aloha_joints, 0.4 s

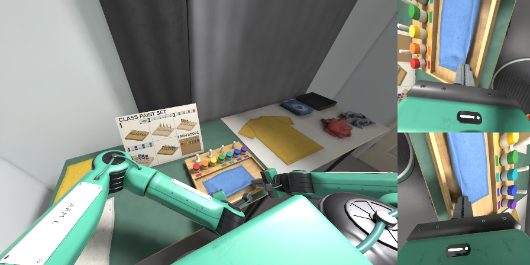R joints 73 108 -123 138 -160 23 -26, 321 -412 35, 57 22 -80, 82 -1 58, 2. L joints 75 -17 -115 110 -146 91 43, 318 -209 36, 55 -23 -80, -82 -1 -57, 2. Torso joints 683. Base. Camera 130 -36 642, 69 -29 -66, -39 -92 0
[1.303, -0.295, -2.006, 1.925, -2.544, 1.594, 0.752, 0.02, 1.277, 1.878, -2.149, 2.407, -2.794, 0.399, -0.457, 0.02, 0.683, 0.000, 0.000, 0.000]

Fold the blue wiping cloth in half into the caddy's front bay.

[1.306, -0.294, -2.000, 1.929, -2.538, 1.596, 0.749, 0.13, 1.264, 1.882, -2.129, 2.410, -2.775, 0.398, -0.470, 0.12, 0.683, 0.000, 0.000, 0.000]
